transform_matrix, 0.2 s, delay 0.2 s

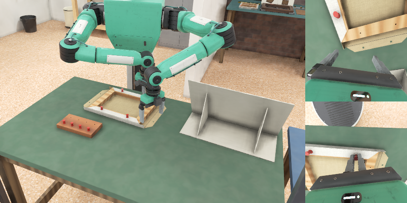R 384 119 45, 0 0 -100, 5 100 0, 12. L 594 178 59, 2 -1 -100, -75 66 -2, 110. Base. Camera 1605 290 784, -84 -9 -54, -13 99 3
right matrix: -0.999 0.046 -0.002 0.384 0.046 0.999 0.001 0.119 0.002 0.001 -1.000 0.045; gripper: 0.012
left matrix: -0.664 -0.747 0.023 0.594 -0.747 0.664 -0.010 0.178 -0.007 -0.024 -1.000 0.059; gripper: 0.110
base: 0.000 0.000 0.000

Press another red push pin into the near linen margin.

right matrix: -0.999 0.046 0.000 0.384 0.046 0.999 0.002 0.119 0.000 0.002 -1.000 0.038; gripper: 0.000
left matrix: -0.664 -0.747 0.023 0.594 -0.747 0.664 -0.009 0.178 -0.008 -0.023 -1.000 0.059
